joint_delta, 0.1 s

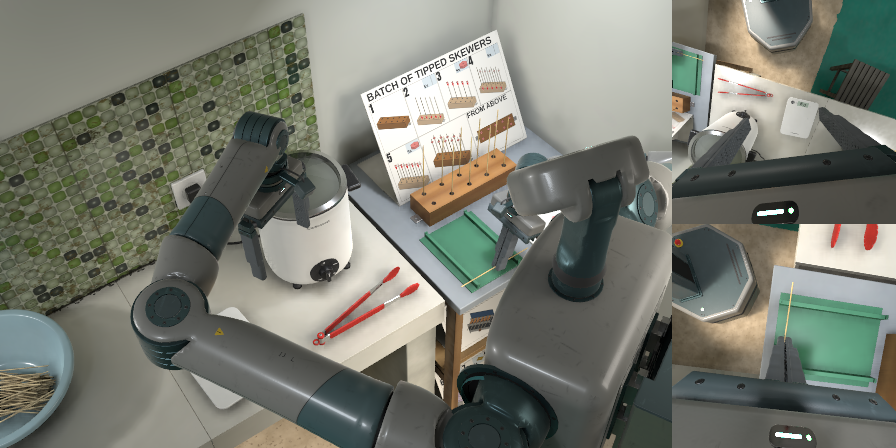R joints -32 58 8 112 66 -68 127, 333 -489 22, 11 23 -97, 90 -43 0, 1. L joints 97 11 -84 92 -83 97 -98, 577 -38 411, 0 0 -100, 0 100 0, 128. Torso joints 814. Base. Camera -92 690 1518, 41 -54 -74, -85 -53 -8

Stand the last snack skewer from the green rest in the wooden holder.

R498501502502501499501499 B500500500
